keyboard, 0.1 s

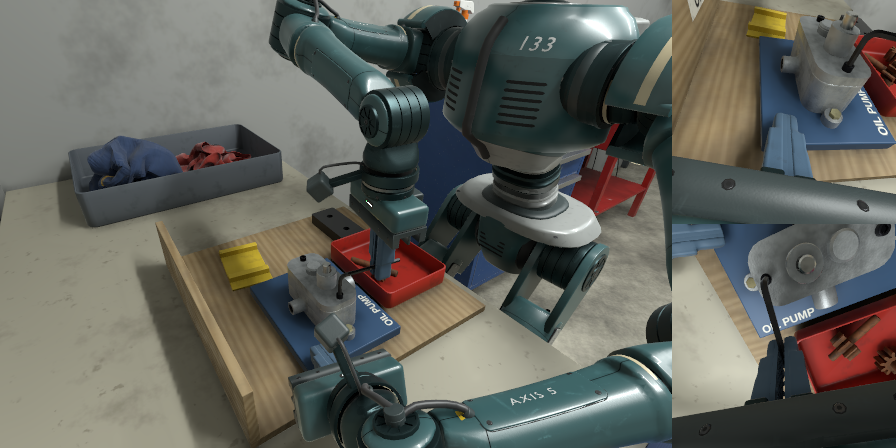R 64 319 420, 0 100 2, -42 -2 91, 4. L -16 390 327, -33 44 84, 93 2 36, 0. Base. Camera 432, 0 51 86, 100 -1 0

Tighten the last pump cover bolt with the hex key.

R> d2 s4 e4 x3
